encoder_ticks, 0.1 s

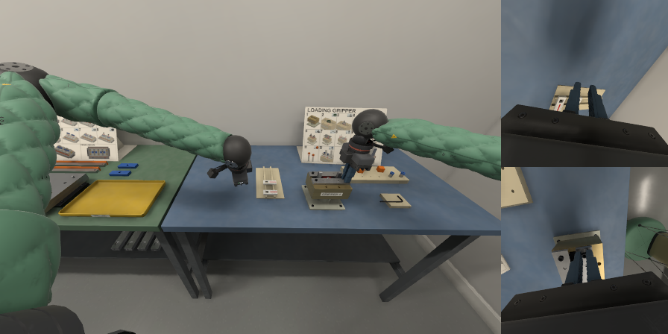R joints 91 52 -87 115 -88 94 -44, 702 -220 129, -1 0 -100, -96 -29 1, 9. L joints 115 48 -117 137 64 -78 -154, 627 173 114, 49 11 -87, 79 38 49, 15. Torso joints 602. Base. Camera 148 19 527, 79 19 -58, 23 -97 0
3085,2639,1062,3354,1049,3113,1549,9,3352,2592,712,3602,2779,1157,297,15,602,0,0,2048

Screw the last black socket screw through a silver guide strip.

3088,2637,1059,3353,1050,3115,1846,0,3348,2594,719,3602,2780,1153,294,15,600,0,0,2048
